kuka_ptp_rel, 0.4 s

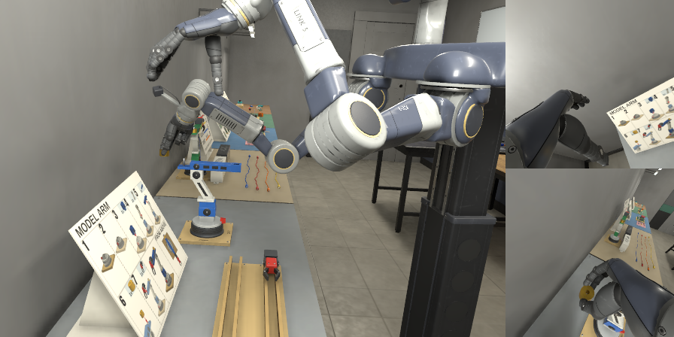R joints -3 57 4 63 -40 -93 82, 673 -317 1099, 39 1 -92, 5 -100 1, 22, tips 15 26 124, 23 63 125, 6 63 125, -10 43 56, -22 42 51. L joints 30 91 -38 87 47 -105 32, 578 194 1338, 19 0 -98, -98 0 -19, 96, tips 15 12 123, 21 -106 124, 4 -106 125, -13 -107 122, -28 -104 102. Torso joints 678. Base. Camera 536 949 1378, -11 -96 -25, -99 10 5

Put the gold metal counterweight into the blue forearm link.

R: PTP_REL {A1 1.95, A2 -5.57, A3 0.75, A4 10.28, A5 -2.28, A6 -5.04, A7 -1.49}
R: GRIP(7.6)
R: SET_index({index_x 0.3, index_y -0.9, index_z -0.4})
L: PTP_REL {A1 -0.17, A2 0.46, A3 0.34, A4 -0.37, A5 -0.12, A6 0.09, A7 -0.20}
